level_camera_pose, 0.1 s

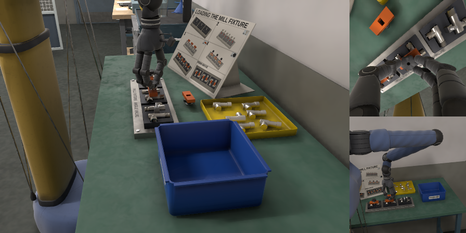R -76 360 930, -1 100 0, -53 0 -84, 28, tips 0 -26 176, 15 26 177, -15 24 177. Base. Camera 456, 0 47 88, 100 0 0
R481590482499600500447500416028t500500500i500500500m500500500 B500500500

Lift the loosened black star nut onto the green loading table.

R482590482500600500487500401014t500518494i500488496m500490497
